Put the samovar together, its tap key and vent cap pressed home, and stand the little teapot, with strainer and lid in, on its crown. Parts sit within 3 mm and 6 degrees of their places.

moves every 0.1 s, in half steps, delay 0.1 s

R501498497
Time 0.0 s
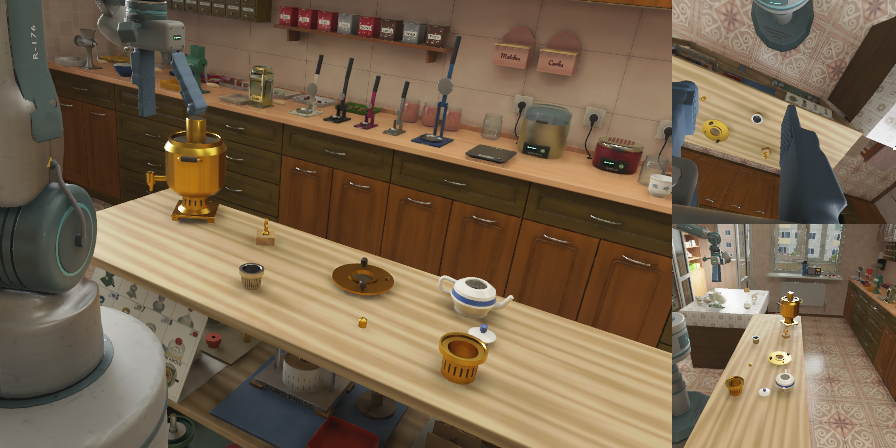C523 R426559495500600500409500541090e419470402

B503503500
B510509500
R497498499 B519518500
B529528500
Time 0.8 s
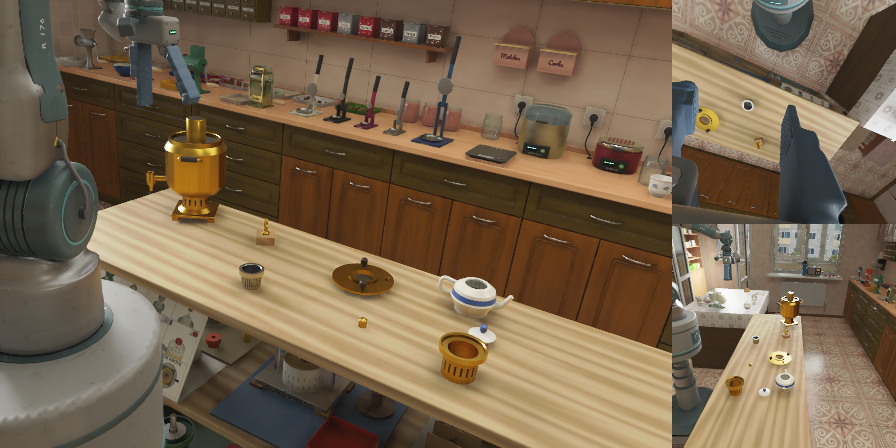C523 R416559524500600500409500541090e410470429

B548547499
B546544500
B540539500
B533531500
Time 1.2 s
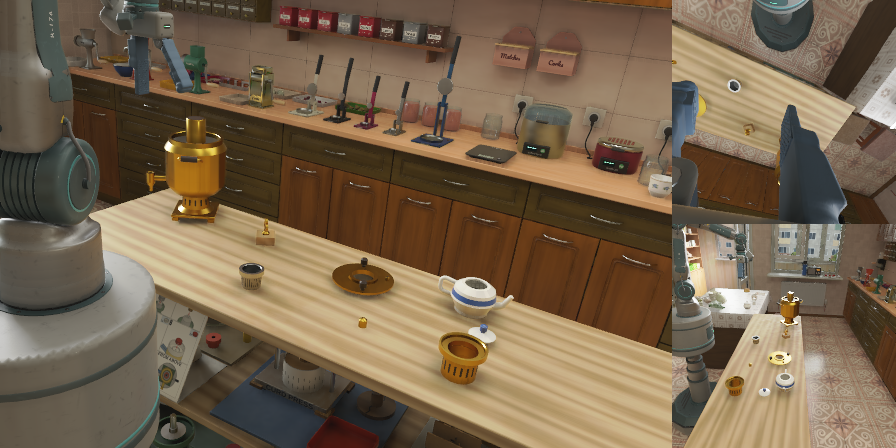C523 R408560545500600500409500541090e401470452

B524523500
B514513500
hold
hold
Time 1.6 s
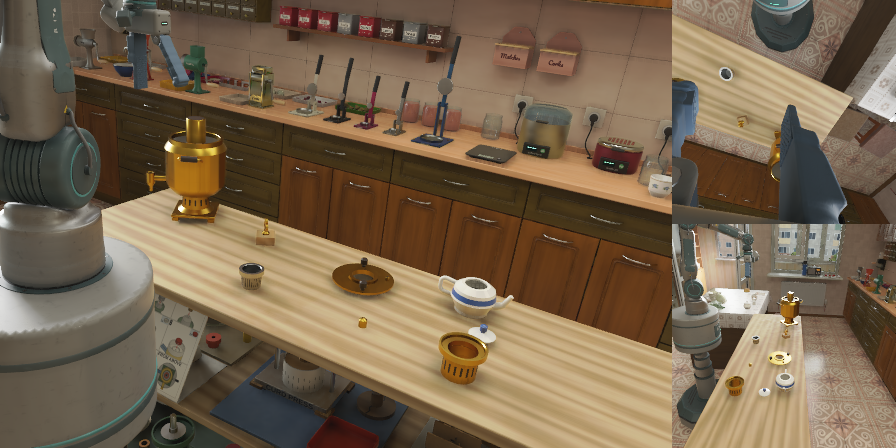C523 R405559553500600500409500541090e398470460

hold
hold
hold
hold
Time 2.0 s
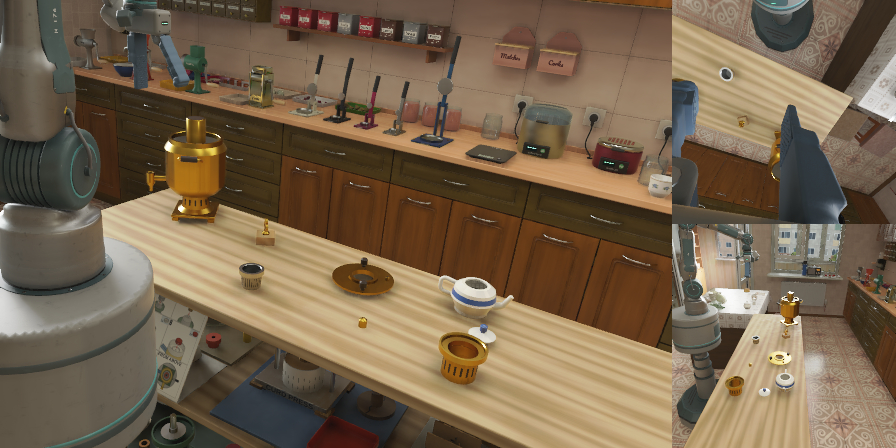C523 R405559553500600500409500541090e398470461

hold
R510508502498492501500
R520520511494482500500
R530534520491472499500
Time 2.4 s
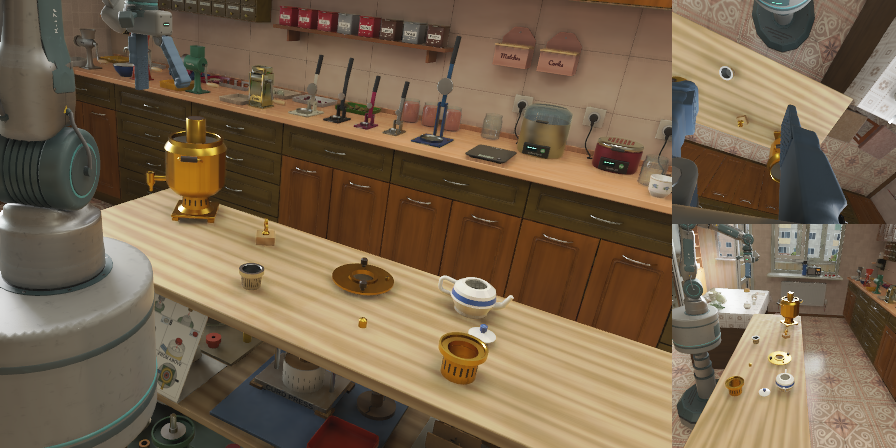C523 R408562555500600497406501534090e398471464

R538542523489466500500
R542546523488462498500
R544546523488462498500
R542544523488462498500
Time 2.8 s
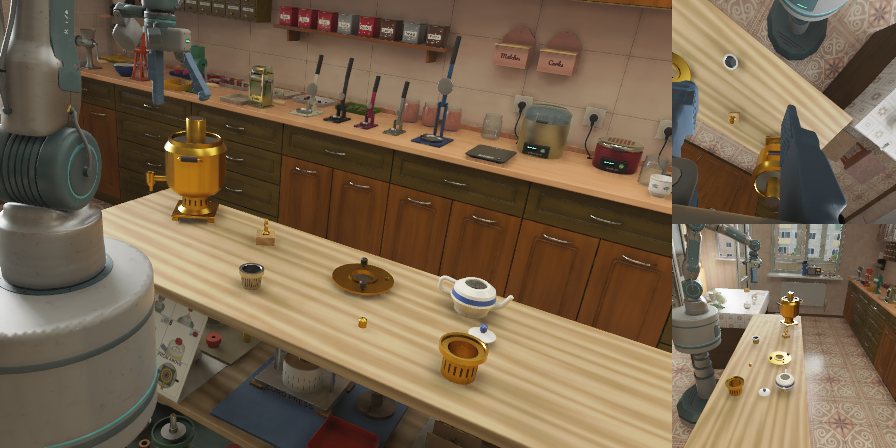C523 R416572560502599489400503508090e401473477

R542544523488464498500
R541546526488464498500
R541546526490464498500
R539544525490462496500
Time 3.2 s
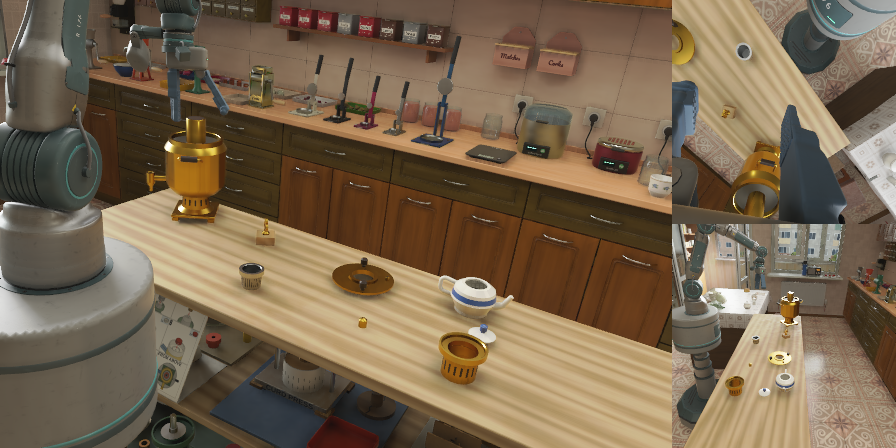C523 R424581565506598482402503483090e404477490

R538544523490462496466
R539544525489462494500
R541546524491462493500
R541546524491462493500
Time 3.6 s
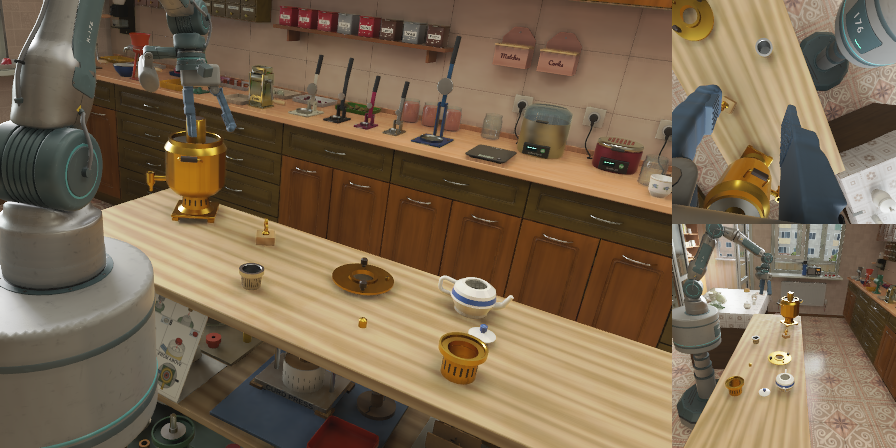C523 R432591571515596477410504457056e406482502

R541546524491464493500
R541546526492464492500
R541546526492462490500
R541546524492462490500
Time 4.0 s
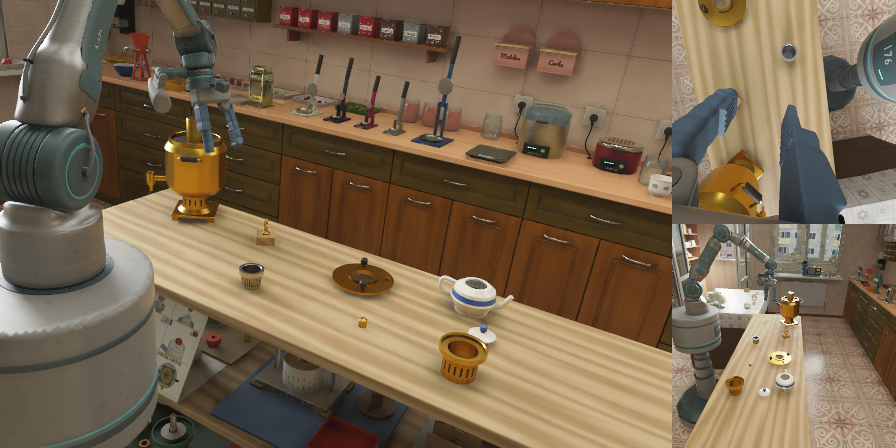C523 R440600575525594476422505437056e408488511

R539548527494464490500
R541546526495464487500
R541546526495462487500
R541544524495462487500
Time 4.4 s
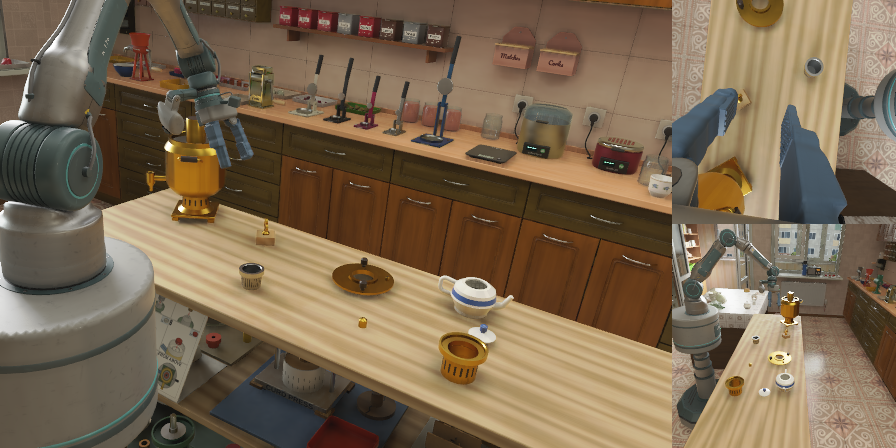C523 R448610581538590479441506419056e409494519

R539544527496462486500
R539544525496464486500
R537544526496464486500
R537542526496462486500
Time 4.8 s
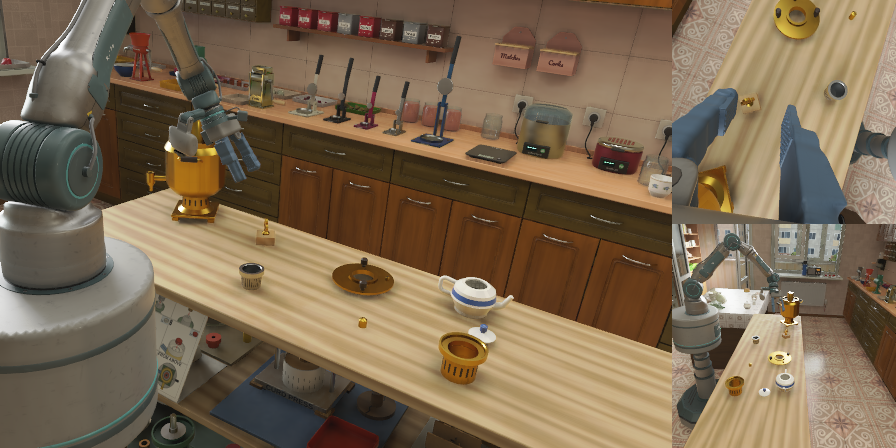C523 R456619586550586487464507407056e410500525

R535542527496462486500
R535542527499462487500
R534546525499462487500
R532548525497462488500
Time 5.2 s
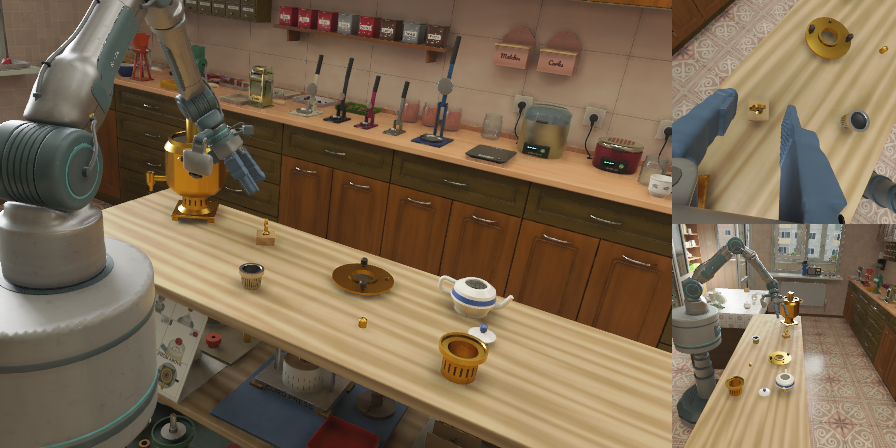C523 R463630593560580501494506400056e412505529

R532550524495462489500
R530552524496464491500
R528552521496464491500
R521544515497470493500
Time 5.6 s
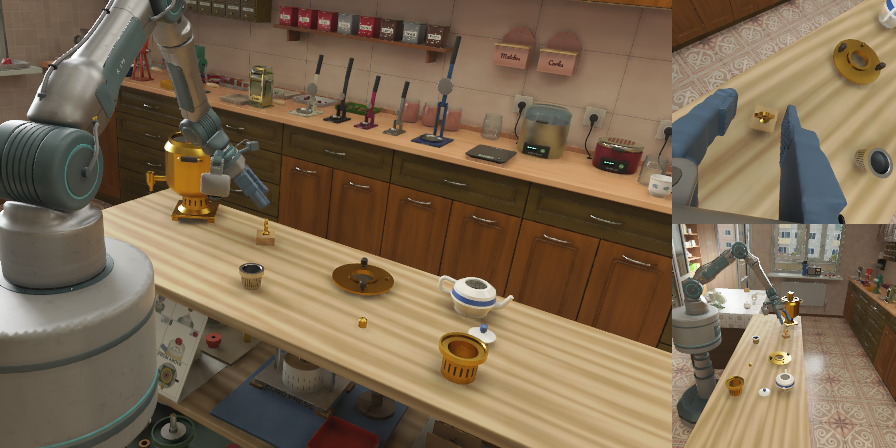C523 R469640597563577512517502401056e415512535

R515532509498478496500
R506516504499488498500
hold
R499498498
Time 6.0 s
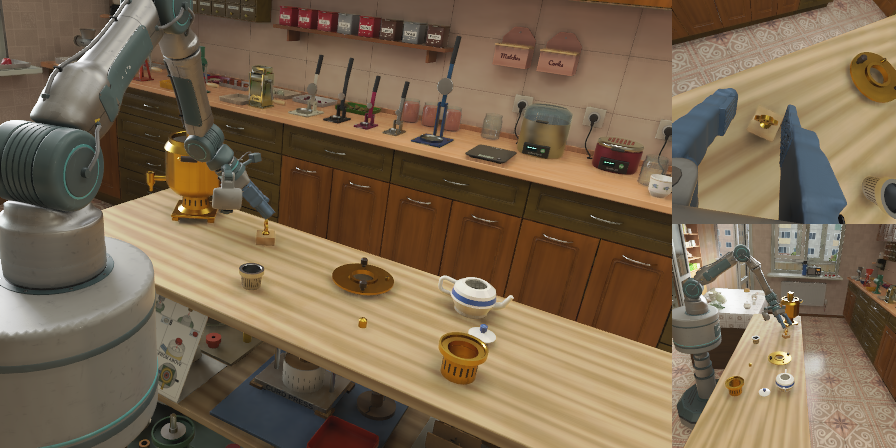C523 R470645599563576518527500404056e417515536

hold
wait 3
R501494497
hold
hold
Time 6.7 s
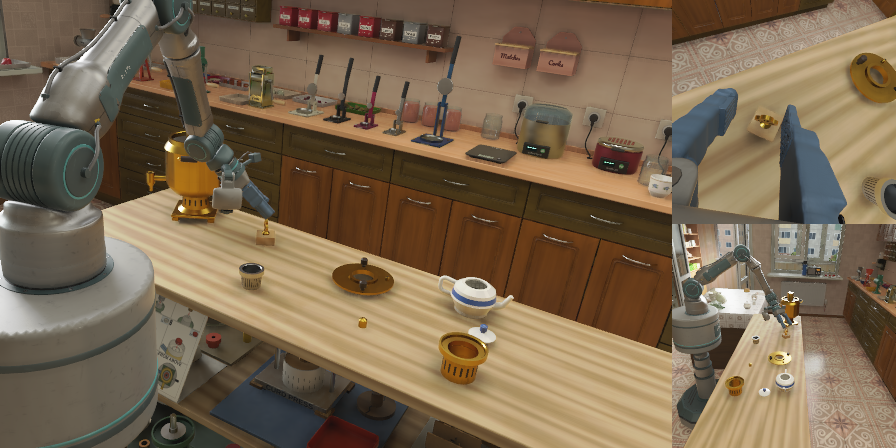C523 R471644599563576518527500404056e417515536

hold
R502518495
R504538494499500503500
R507548495
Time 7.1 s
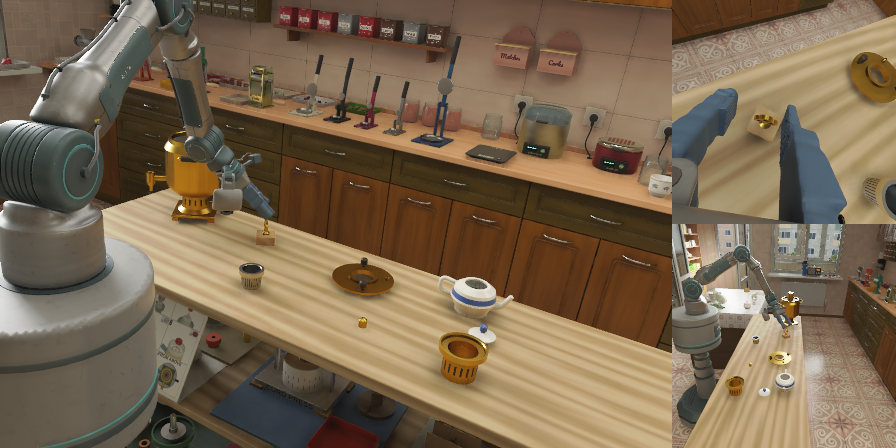C523 R471649598562577517527500404056e418517538

R506542500
R505532502
R502524504
R501512502
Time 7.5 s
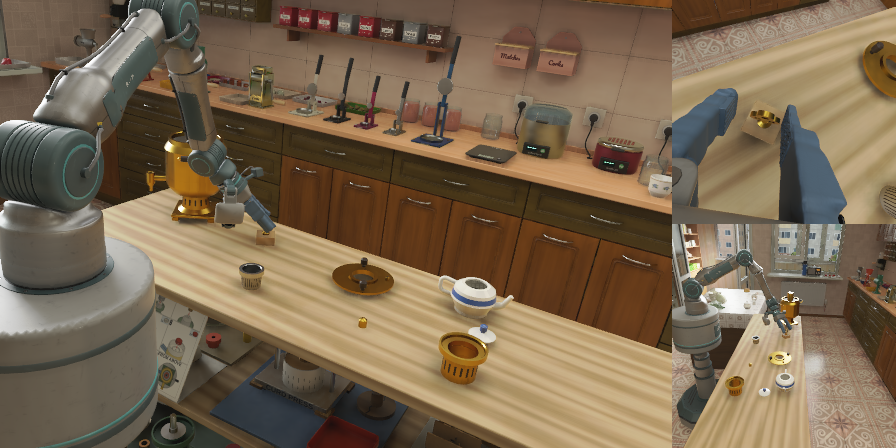C523 R472655599562577517527500404056e419523541

hold
hold
R501496497500500500460
R501496497500500500460
R502498499500500500460
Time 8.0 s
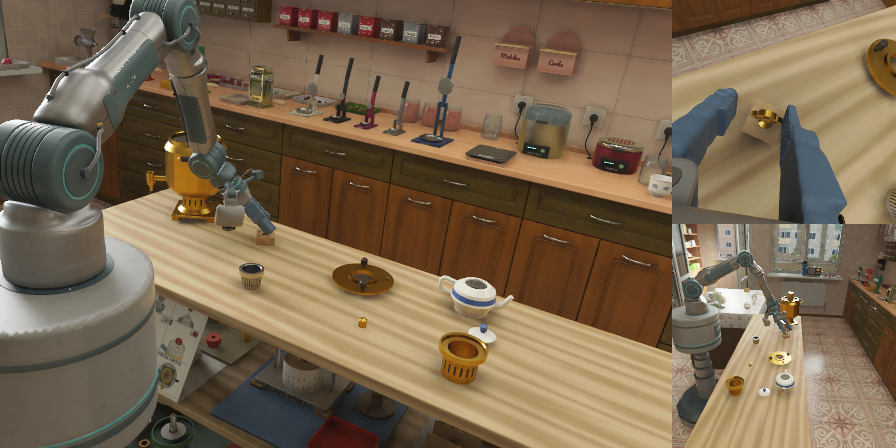C523 R472656599562577517527500404054e419523541

R499498498502500499460
R499498498502500499463
R499498498500500500500
R501496497
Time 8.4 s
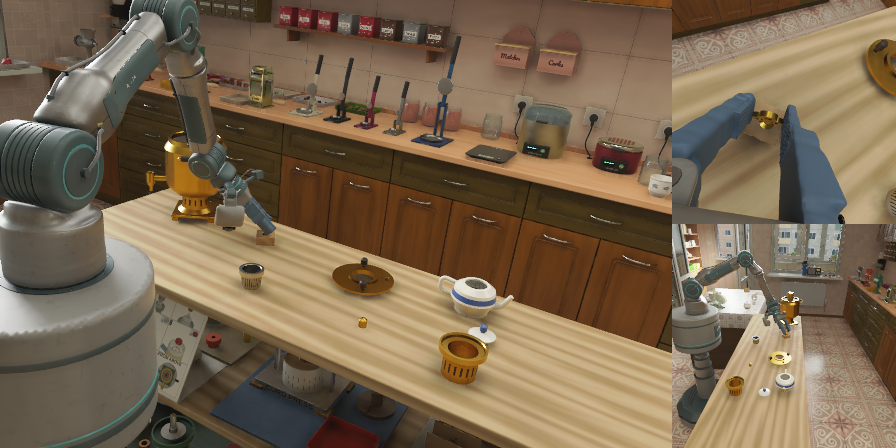C523 R472656599562576518527500404036e419523541

R501482497
R501468497
R499456498
R496454495
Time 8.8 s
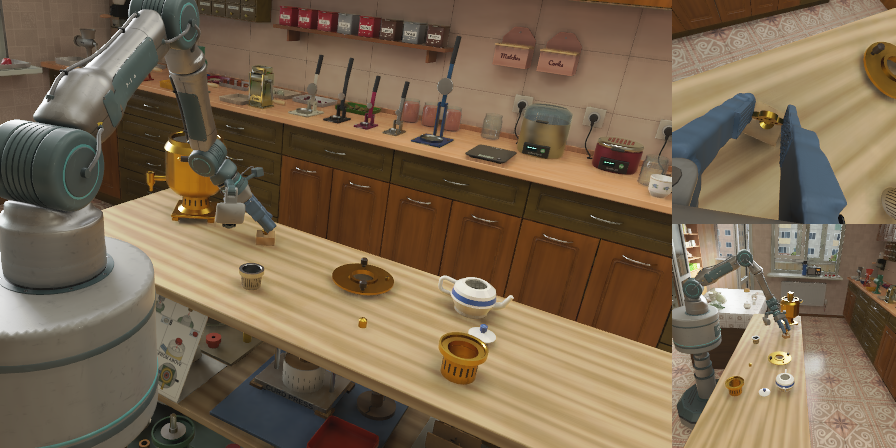C523 R472651599562577518527500404036e419520539

R487440495500502500500
R475426491
R458410487499504498500
R444404485499504498500
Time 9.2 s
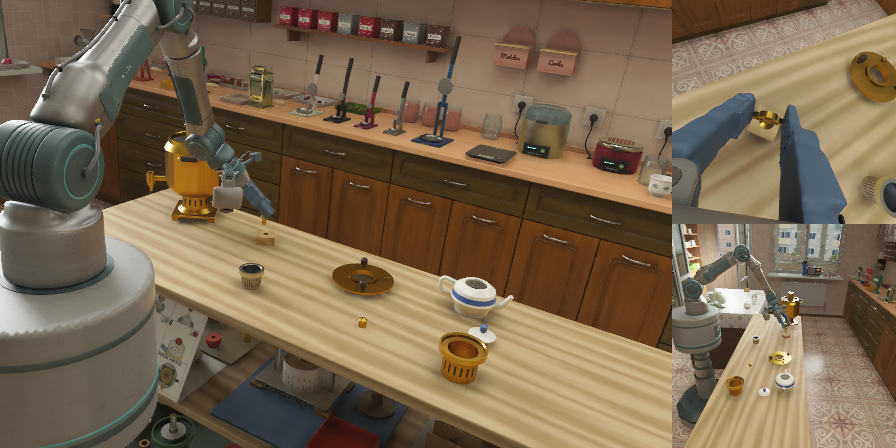C523 R469640598562577517526500403036e414510533

R437398485501506497500
R437398485502506499500
R435400486502506499500
R432404487500506500500
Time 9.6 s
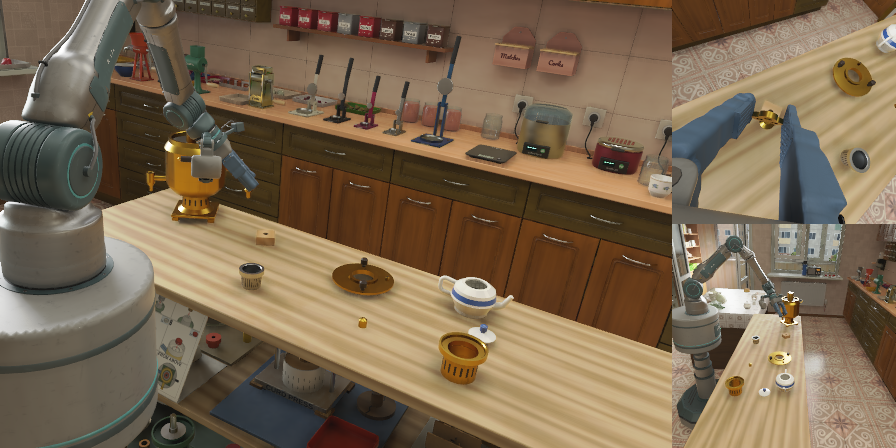C523 R456620596564576516523501403036e405497523

R424410495500506500500
R416416501500506500500
R407424506
R402434511502504499500
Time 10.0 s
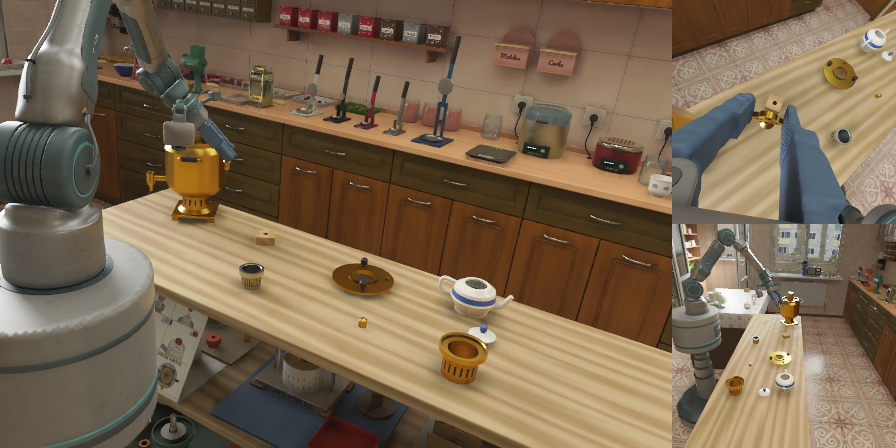C523 R441603596564575514519501402036e397490514

R399448517500504500500
R393460523501504502500
R391474529499504503500
R391486535
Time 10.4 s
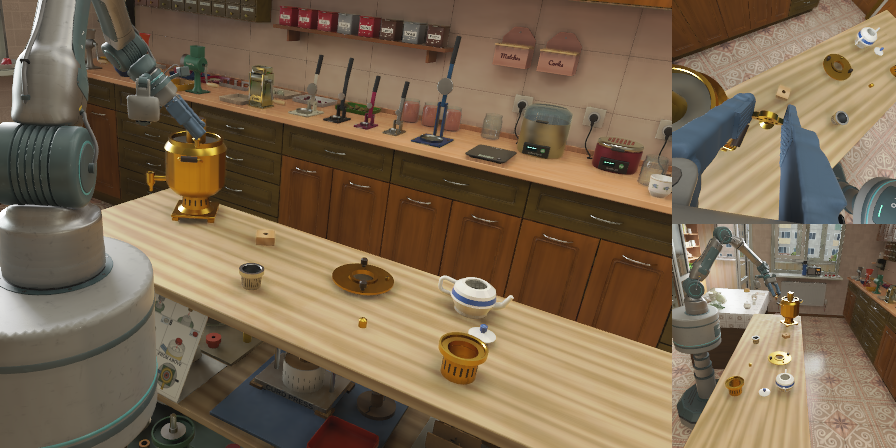C523 R417593601564576512516501401036e387490514

R397504543501504502500
R402520552501504502500
R416540557498504501500
R427556563498504501500
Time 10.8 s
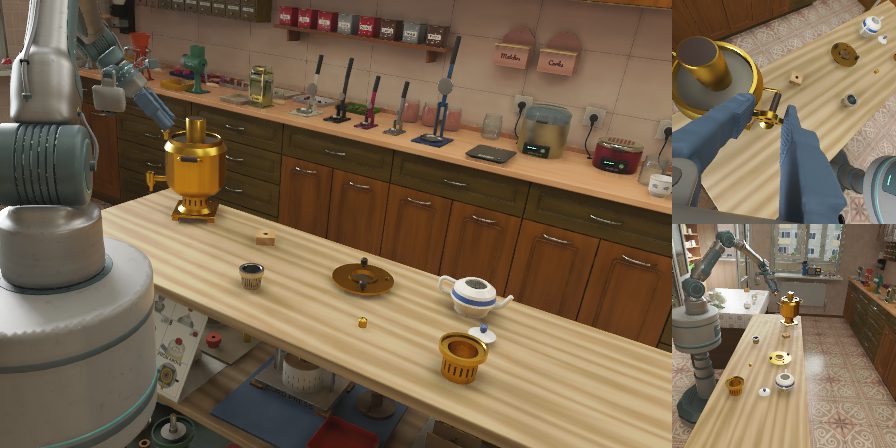C523 R397596611564576509513500401036e378501524

R444570567500504500500
R455578569500506500500
R466582569
R473582565502504499500
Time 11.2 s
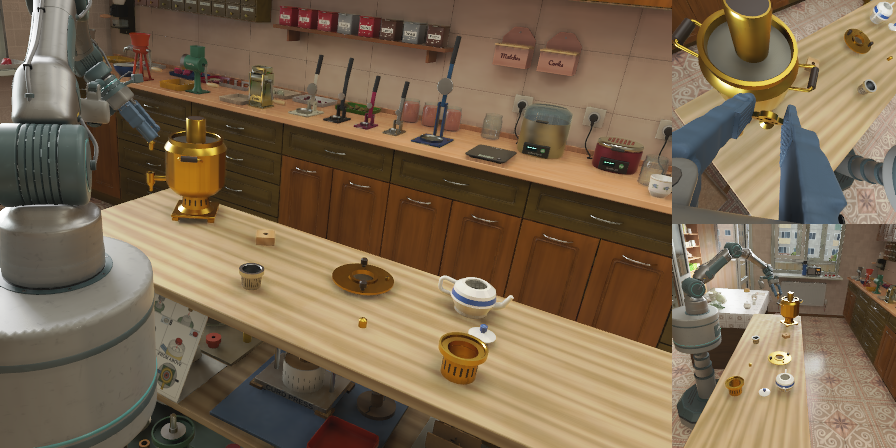C523 R388610624565576505509499400036e370522539

R483568553503504501500
R490550539
R500524520
hold
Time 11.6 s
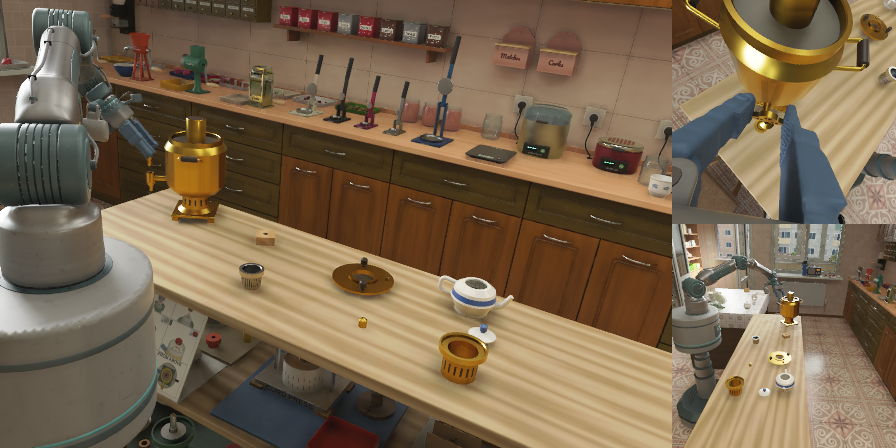C523 R384623634565576504507499400036e368539546

hold
R501496497502500499500
hold
hold
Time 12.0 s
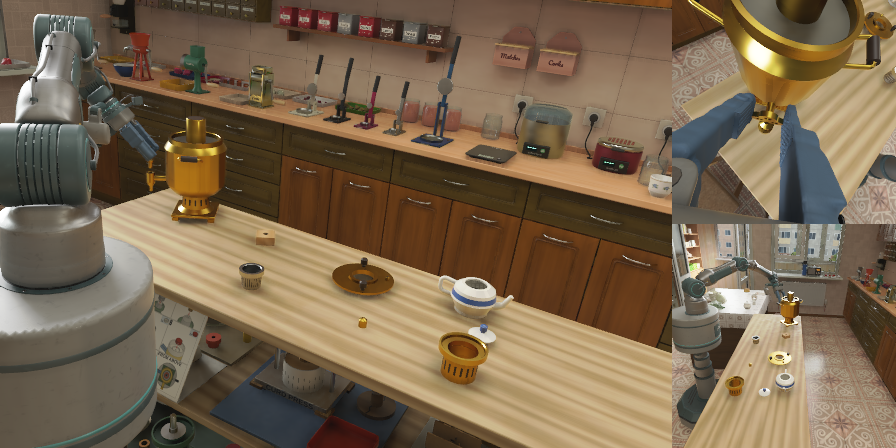C523 R384623634565576505507500400036e368539546

R501506497
R500514496501500502500
R500520496
R501518497
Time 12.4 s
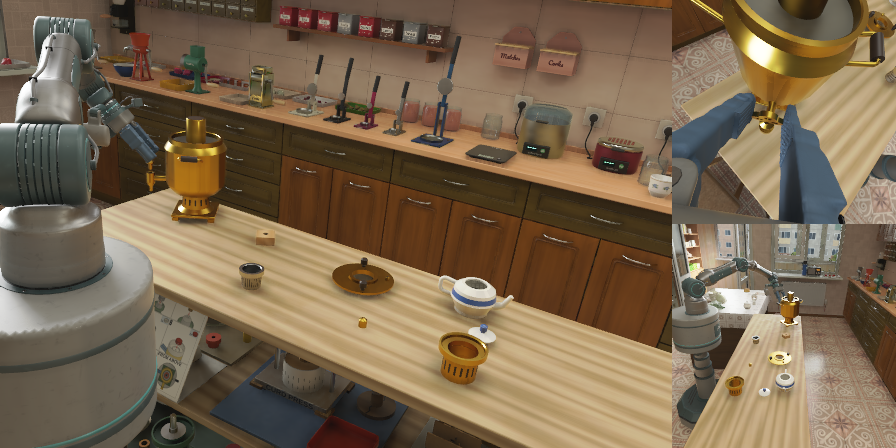C523 R384626634564576505507500400036e368540546

R501518497
R501516497
R501518497
R501522497
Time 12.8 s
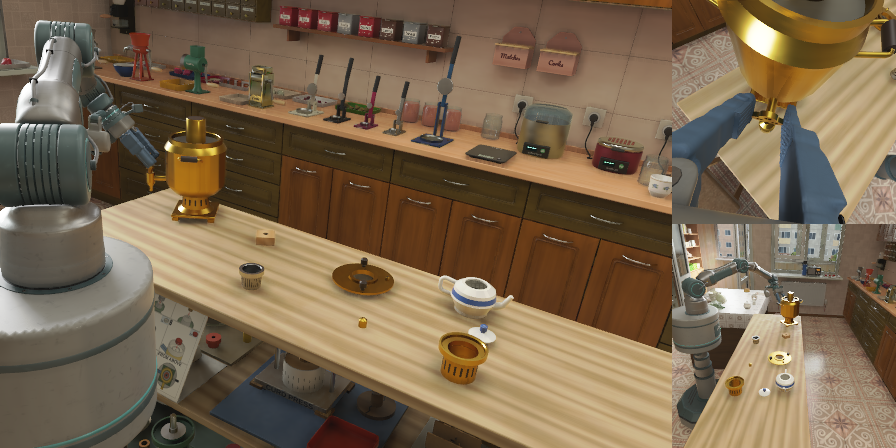C523 R384630634564576505507500400036e368542547

R501522497
R501524497
hold
hold
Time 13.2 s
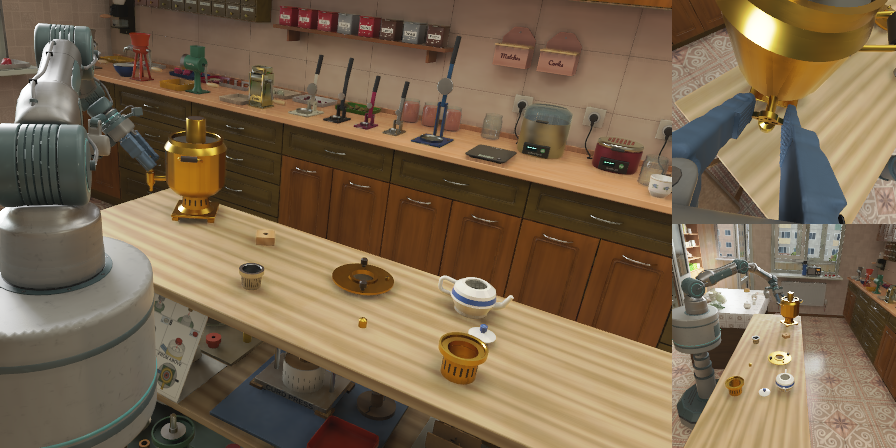C523 R384632634565576505507501400037e368544548

R501506497
R501500497
R501498497
hold
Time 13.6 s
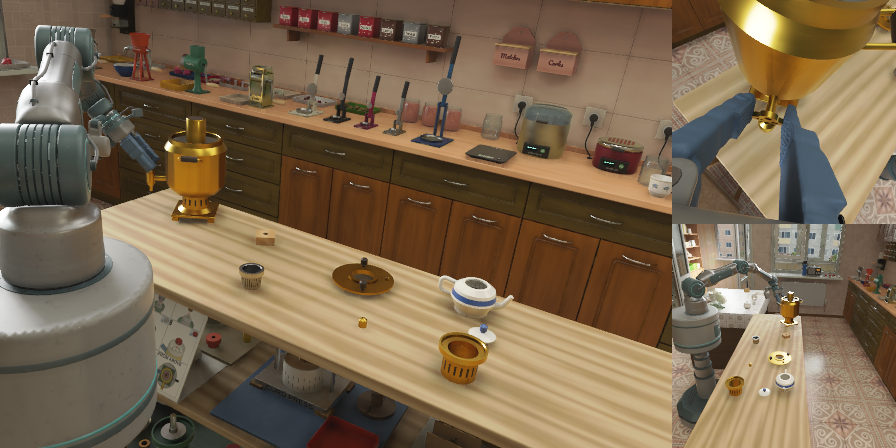C523 R384632634565576505507500400036e368544547

hold
R501498497501498502514
hold
hold
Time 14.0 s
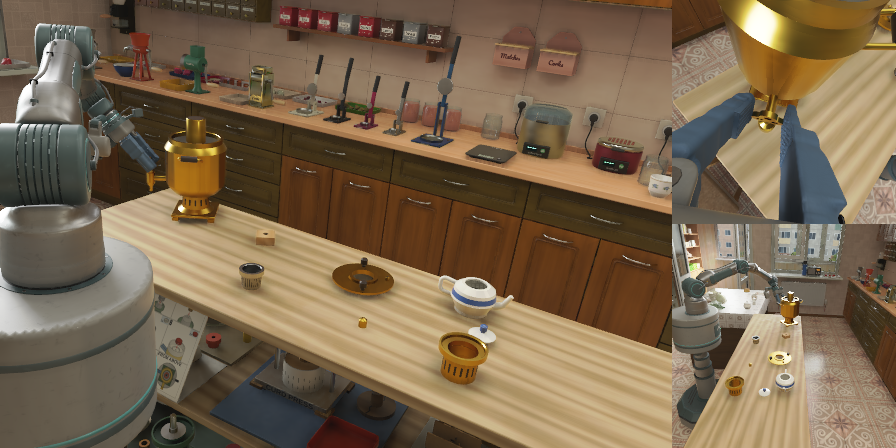C523 R384632634564577505508501400051e368543547

R502496499500500500500
R500496496
R501496491
R502478490
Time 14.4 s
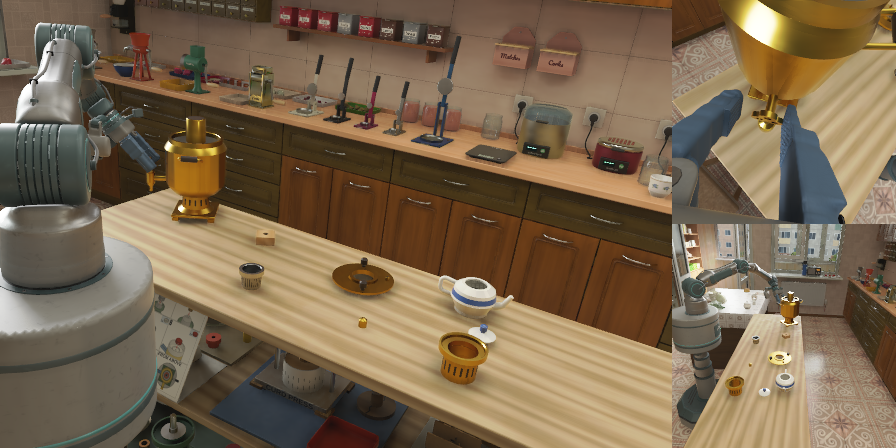C523 R384632634564577505507500400051e368542547

R503446492
R504416488
R505404472
R516404454502502499500
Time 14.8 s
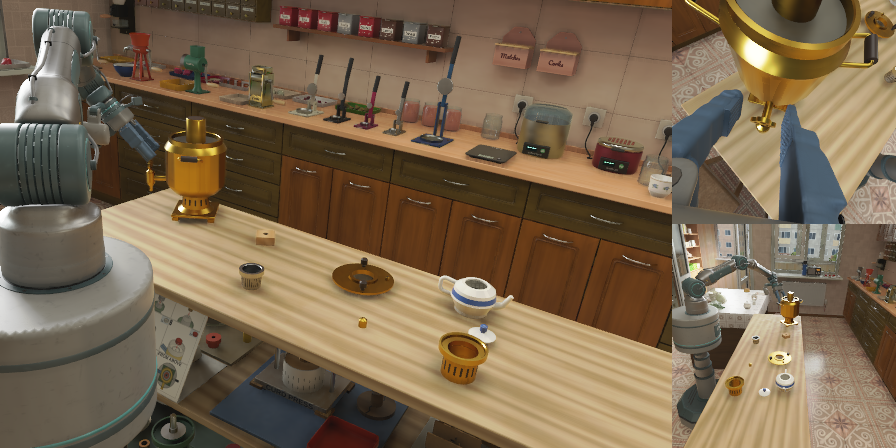C523 R384619632564577505508501400051e369531543

R527406441
R549422432500506500486
R572444429496508500500
R592468429496510500500
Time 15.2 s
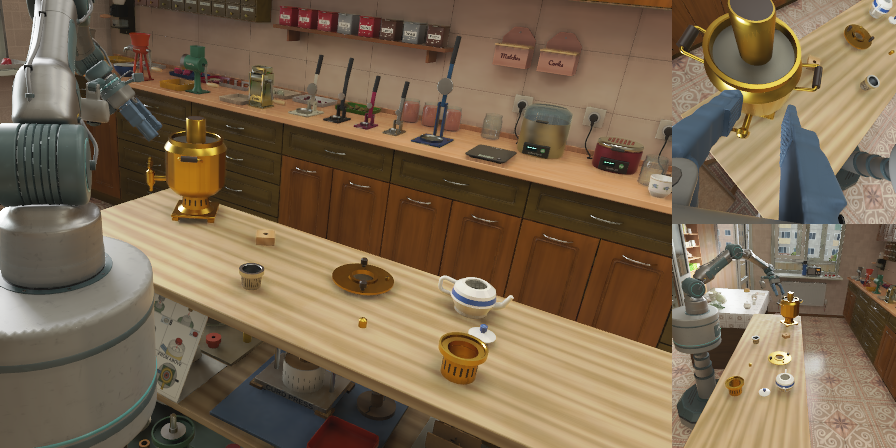C523 R395602617564576503504501400037e375512533

R600480432496510500500
R603486435496512500500
R604490439496512500500
R606494442497512499500
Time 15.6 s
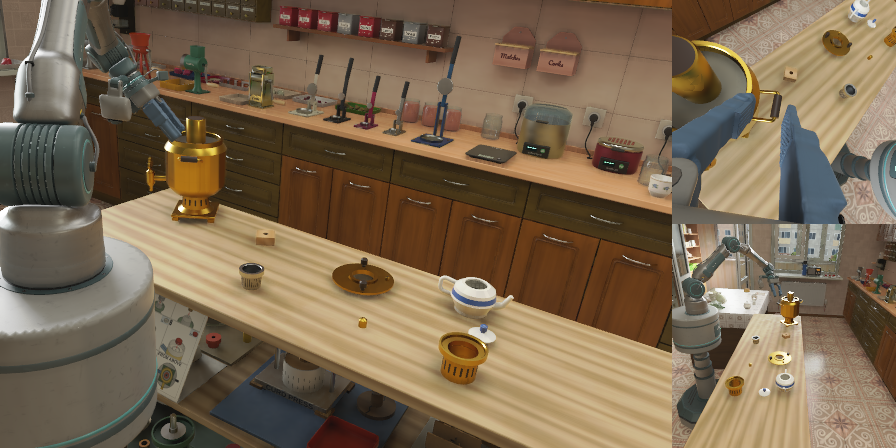C523 R416600605564577497497498400037e385502527

R608496442497510499500
R608498442497510499500
R609500444497510499500
R608500446497512499500
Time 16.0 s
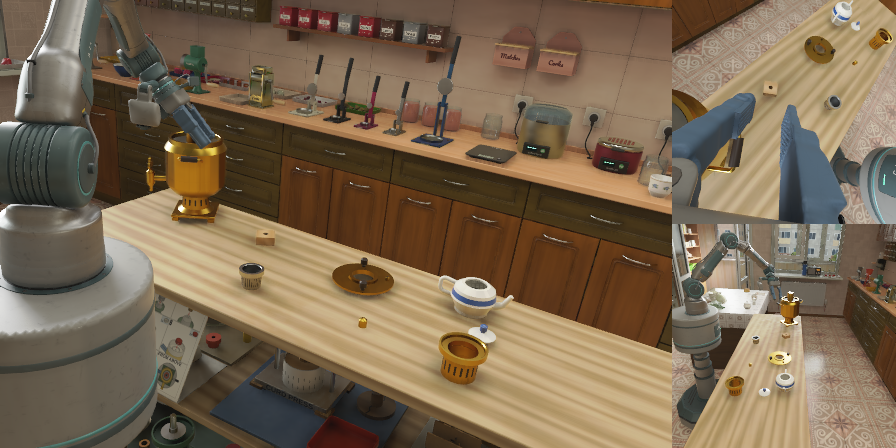C523 R434601595564576492491497400037e395496522

R608502446500510500500
R608504448500510500500
R608510448499510498500
R606516453497510499500
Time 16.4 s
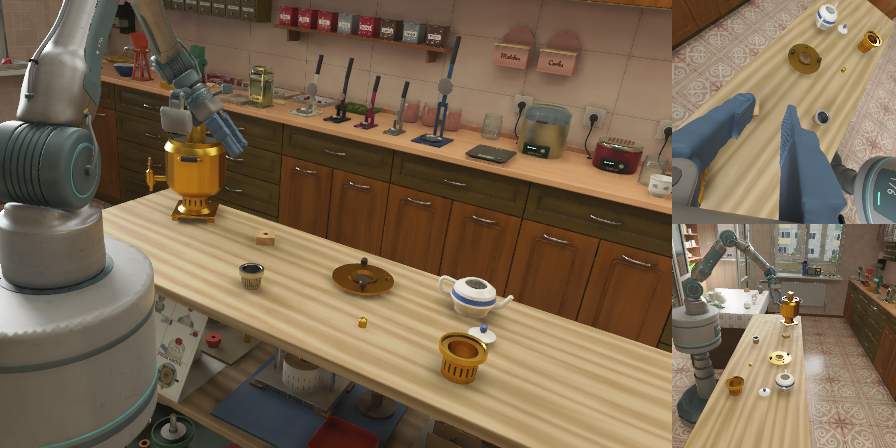C523 R459603584563576486483496402037e405494519

R608524457497508499500
R607532461498506501500
R606540462497506499500
R603546466497506499500
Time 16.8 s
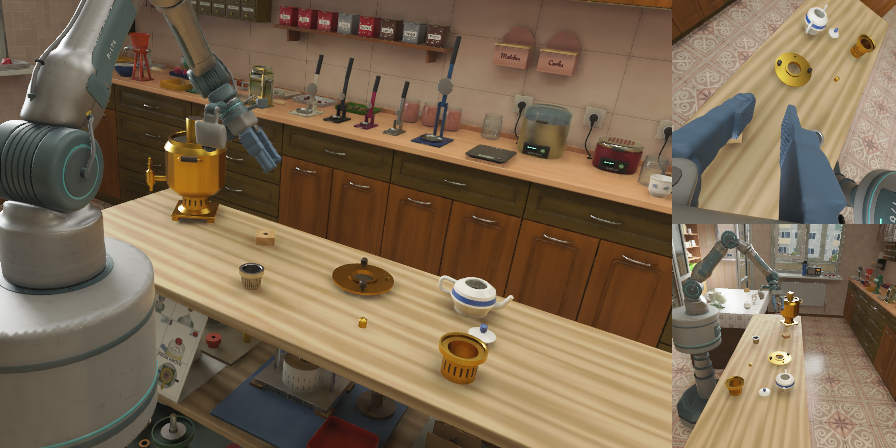C523 R478609577562576482479495402037e416496519

R601550471499506498500
R600554475500504500500
R597558479500504500500
R596562481500504500500
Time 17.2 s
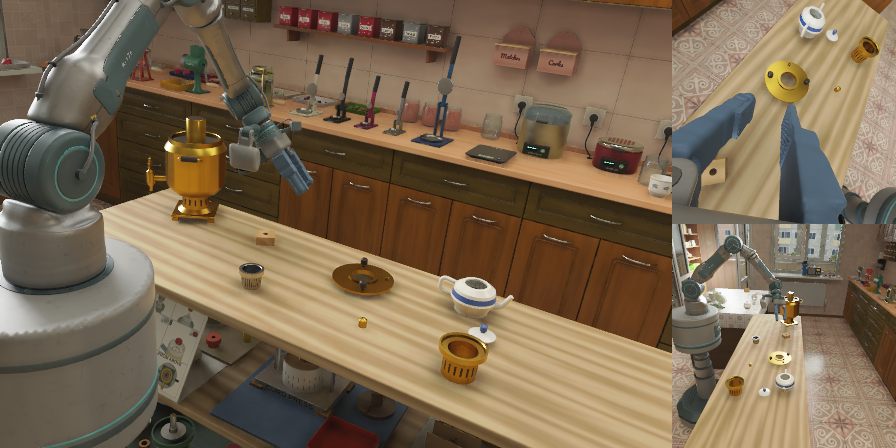C523 R500622571561576479475493403037e429504523

R593566485
R592568487500502500500
R591570490
R590570493499500498500
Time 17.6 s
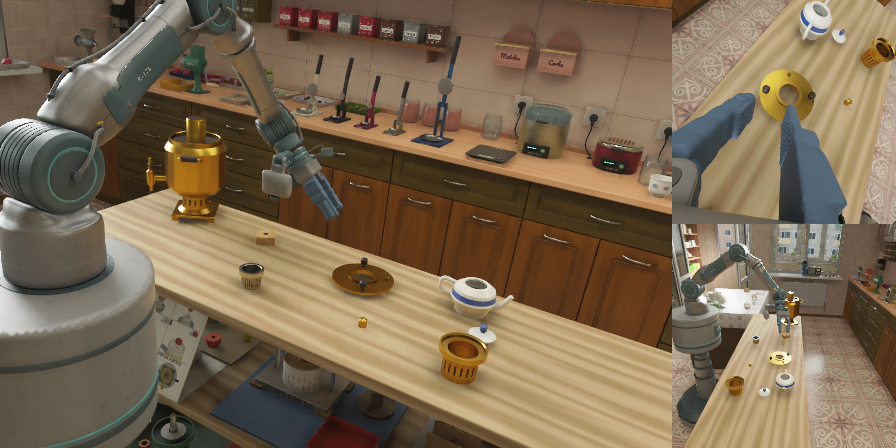C523 R517634569560577477473493404037e442516527

R588570493501500497500
R576562496501500497500
R560550499
R538530502
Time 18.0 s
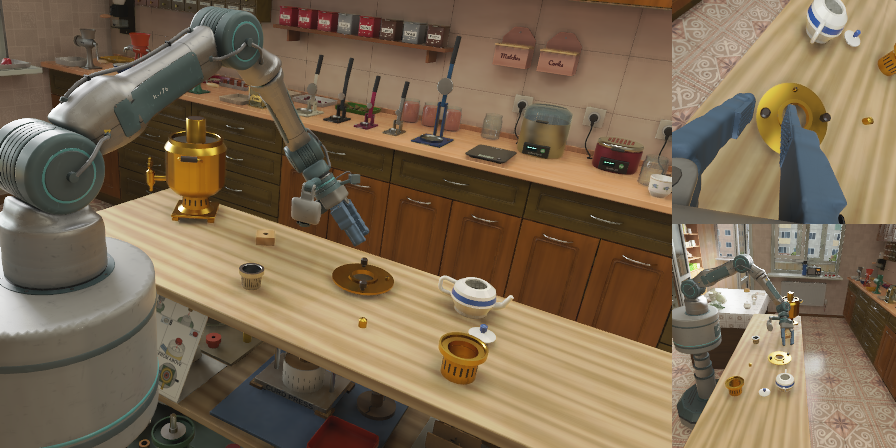C523 R534648567561576477472493404037e453530529

hold
hold
R496496500
hold
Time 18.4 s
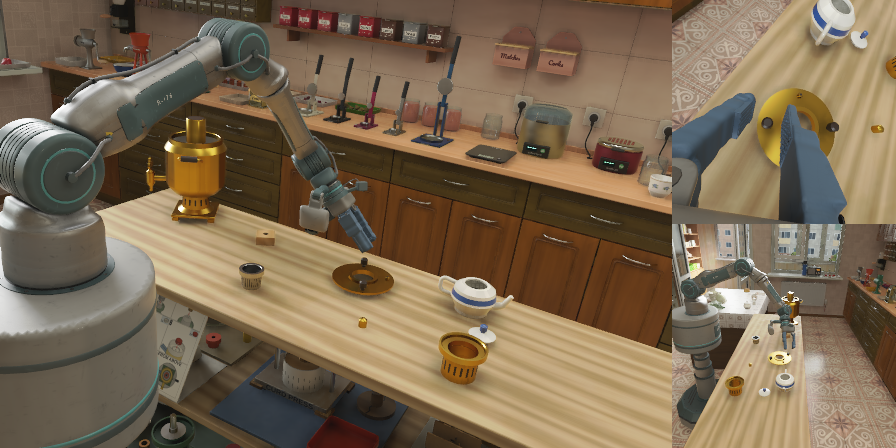C523 R535649567561576477473493404037e454532529

hold
hold
R496496500
R494496502
hold
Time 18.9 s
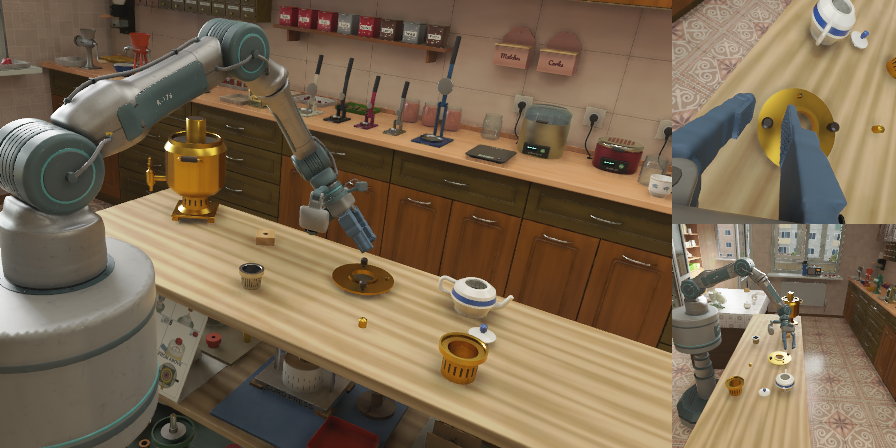C523 R535649568561576477473493404037e454532529

hold
hold
R501516497
R505534496
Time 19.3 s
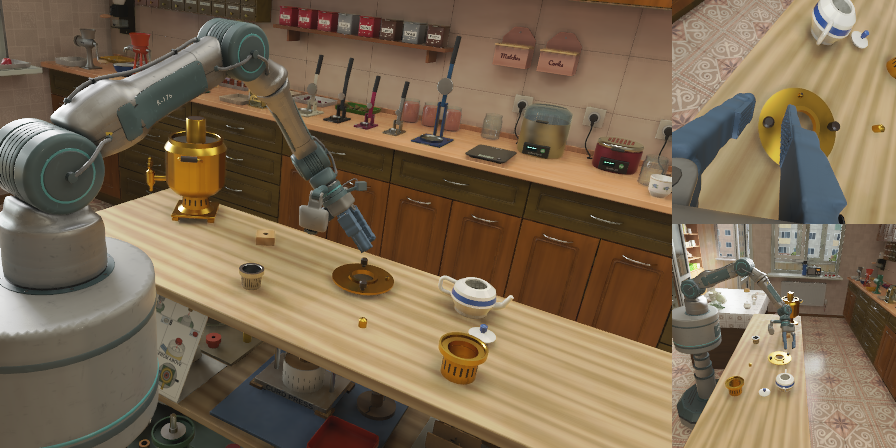C523 R535650568561576477473493404037e454532529

R507544497
R508536499
R505528502502500499500
R503520501
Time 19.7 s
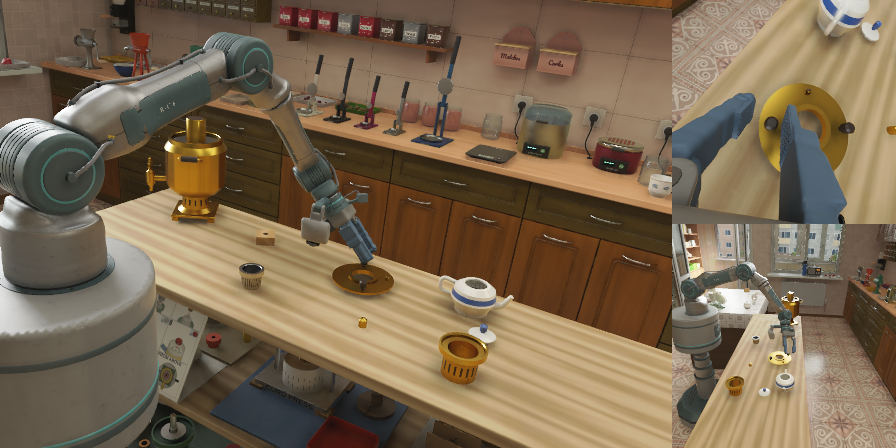C523 R537659568561576477472494404037e456539531

R501510502
hold
hold
R497496499500500500464
hold
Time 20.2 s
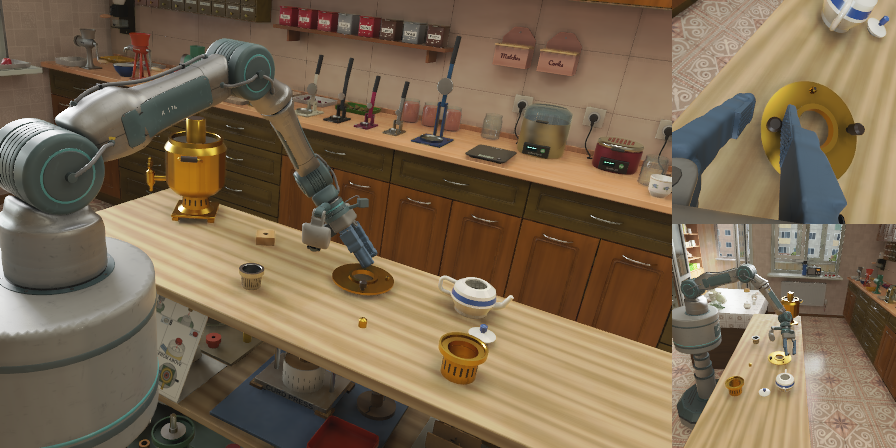C523 R537660568561576478473494404037e457541531

hold
hold
hold
hold
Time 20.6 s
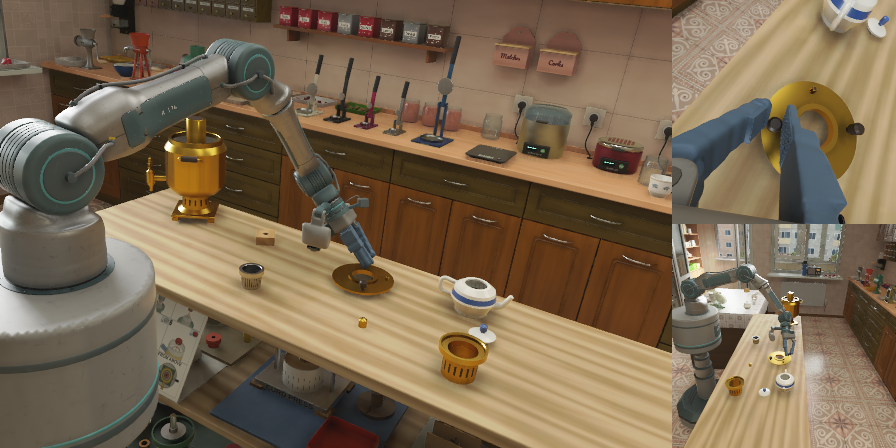C523 R537660568561576477472494404017e457541531

R497494499
R497482499
R497466497499502498500
R485442489499512498500
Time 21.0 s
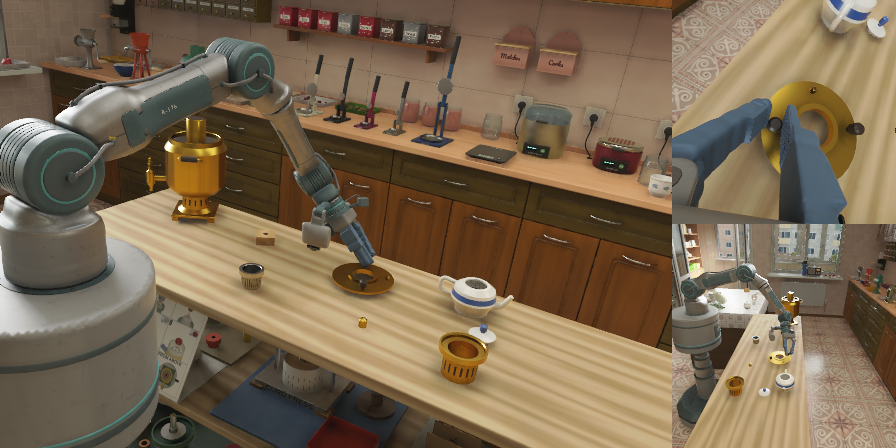C523 R537656568561576477471494404017e456539531

R471424482499524498500
R458416477500532500500
R452422473498538501500
R446428475497540499500
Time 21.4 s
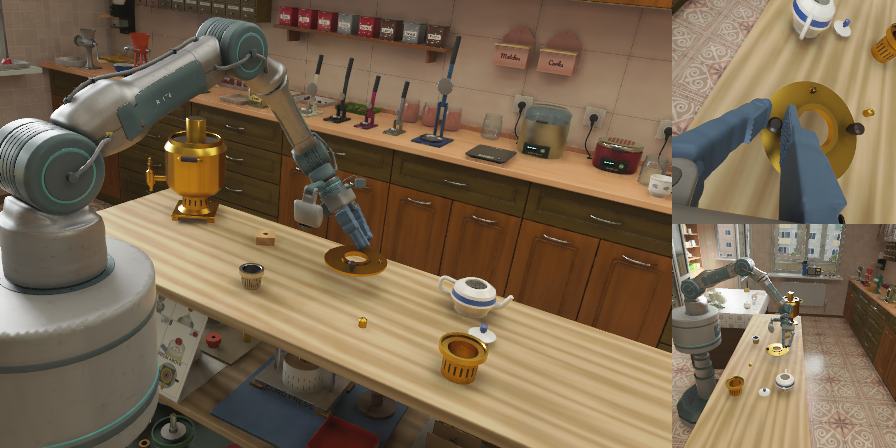C523 R530643564556576466454494411017e452529529

R443430478497542499500
R436432488499542498500
R431436496500542500500
R429442506500542500500
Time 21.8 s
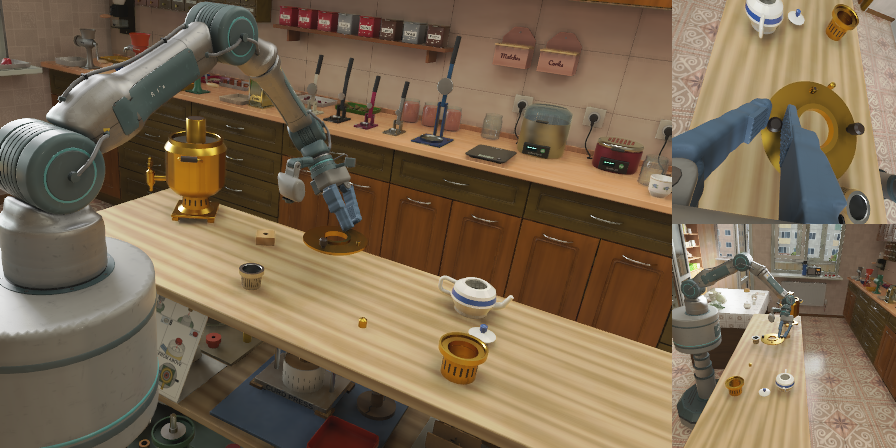C523 R517629562543576450428495431017e447524529

R427446511500542500500
R428450515500542500500
R428452515501540502500
R429454517499540503500
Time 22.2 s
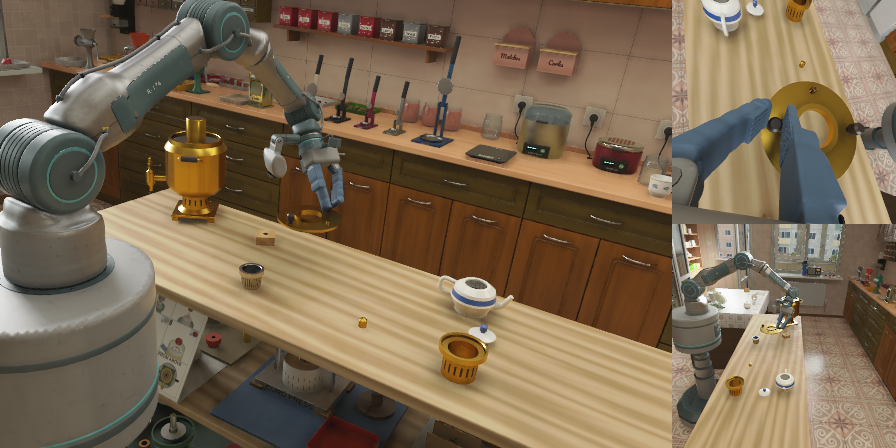C523 R505621565529576442413495451017e443524531

R428456519499542503500
R429458521501542502500
R429458521500542500500
R427458522500540500500
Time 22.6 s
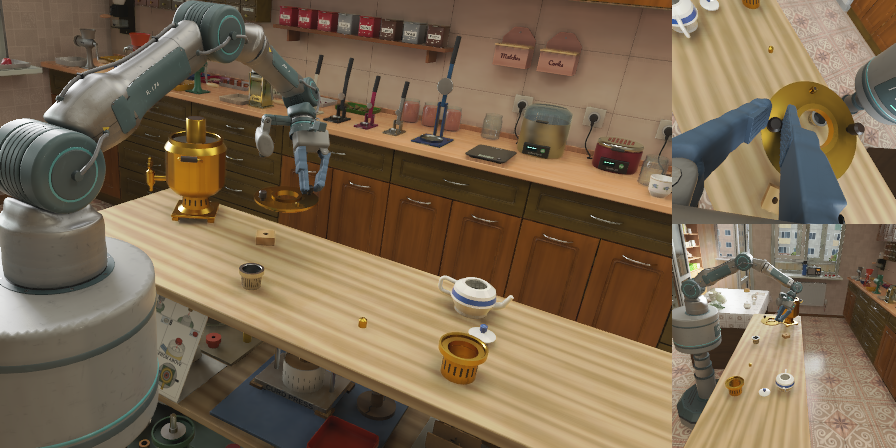C523 R490612570509576436402495480017e441525534

R427458522501540502500
R426458525501540502500
R424456525499542503500
R419456530499542503500
